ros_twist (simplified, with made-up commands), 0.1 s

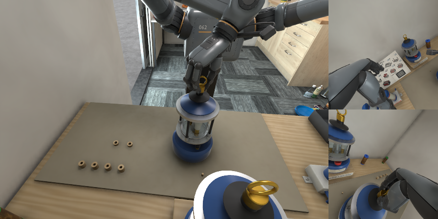R 549 -105 300, 1 -1 -100, 49 -87 1, 14, tips 16 31 122, 25 60 124, 6 62 124, -14 43 56. L 541 200 500, -1 0 -100, -100 0 1, 96, tips 17 13 122, 29 -106 123, 6 -107 125, -18 -107 121. Base. Camera 952 -176 562, -75 -7 -66, -8 100 -2

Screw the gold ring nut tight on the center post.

right_twist: {linear: {x: 0.000, y: 0.000, z: 0.000}, angular: {x: 0.00, y: 0.00, z: 0.00}}
right_gripper: {position: 0.000}
right_thumb: {thumb_x: -0.030, thumb_y: -0.200, thumb_z: 0.060}
right_index: {index_x: 0.010, index_y: 0.090, index_z: 0.030}
right_middle: {middle_x: 0.000, middle_y: 0.100, middle_z: 0.040}
right_ring: {ring_x: 0.000, ring_y: 0.000, ring_z: 0.000}
left_twist: {linear: {x: 0.000, y: 0.000, z: 0.000}, angular: {x: 0.00, y: 0.00, z: 0.00}}
left_gripper: {position: 0.096}
left_thumb: {thumb_x: 0.000, thumb_y: 0.000, thumb_z: 0.000}
left_index: {index_x: 0.000, index_y: 0.000, index_z: 0.000}
left_middle: {middle_x: 0.000, middle_y: 0.000, middle_z: 0.000}
left_ring: {ring_x: 0.000, ring_y: 0.000, ring_z: 0.000}
cmd_vel: {linear: {x: 0.000, y: 0.000}, angular: {z: 0.00}}
